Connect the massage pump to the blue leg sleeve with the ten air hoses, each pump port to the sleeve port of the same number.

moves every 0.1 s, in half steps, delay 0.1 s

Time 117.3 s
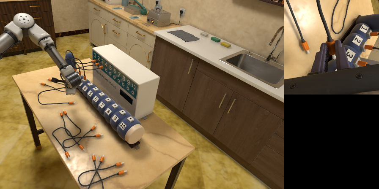C537 R413690503466569564495431572014e367602505

R510466503478556557500
R510468506479556559500
R514468509479556559500e513474482
R518472513478554560500e514476483
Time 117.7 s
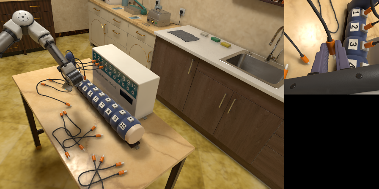C537 R415683504466565568551452571014e369597502

R527476518478552560500e519484484
R535484527479548559500
R550500540485538542500
R560514550491524526500
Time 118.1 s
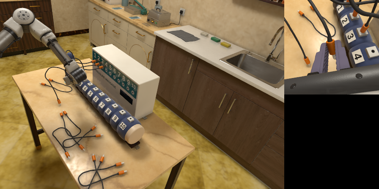C537 R420679507465561571583486553014e372595499

R557522548496512515500e534528497
R546520536498506509500
R524510521
R508504506
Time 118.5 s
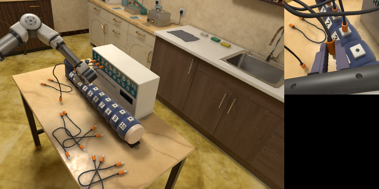C537 R433682517465559572590501543014e379602499

hold
hold
hold
hold
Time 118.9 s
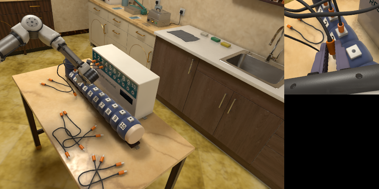C537 R433683517465559573590500543014e379602499

hold
hold
R485494487497500497500
R465490473494500495500
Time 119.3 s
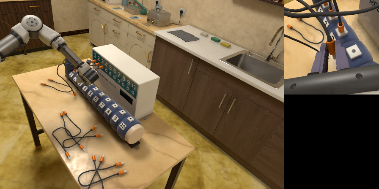C537 R433683517465559573590500543014e379602499

R445486459492498494500
R438484450491496492500e442490522
R434484447489494491500e435494524
R432484448486494491500e437486515
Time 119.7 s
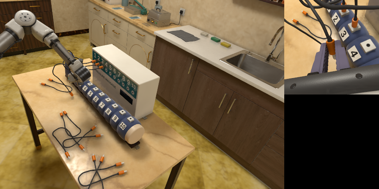C537 R421680508468565569590498544014e367598503

R433484446486494491500e437486515
R434490445486492488500e431510526
R439510448477490483500e422526531
R450534457471486478500e419536531
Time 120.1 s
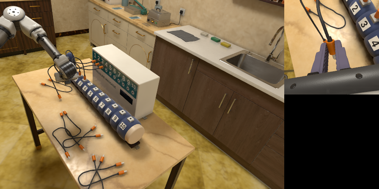C537 R409677498470573562588495548014e356597506

R477558475465484476500e427550530
R504576495465482476500
R522582511467484477500
R530582517470486480500
